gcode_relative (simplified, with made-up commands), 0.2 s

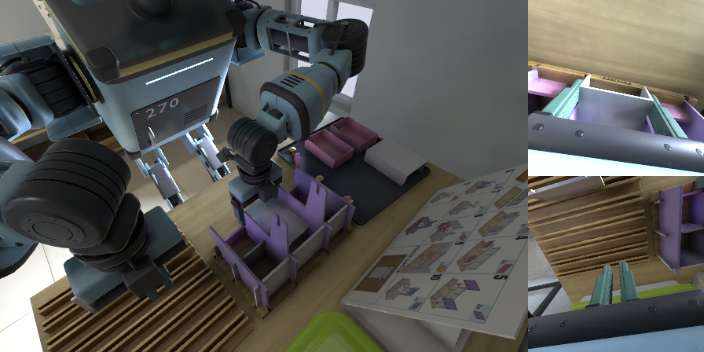R 533 -269 948, 0 0 -100, 0 100 0, 12. L 448 -18 808, 0 0 -100, 0 100 0, 92. Base. Camera 746 -237 1322, -53 43 -73, 66 75 -4

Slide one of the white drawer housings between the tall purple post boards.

T2 G91 G1 X0.0 Y-0.1 Z0.0 A0.6 B0.1 C0.5 S107.1
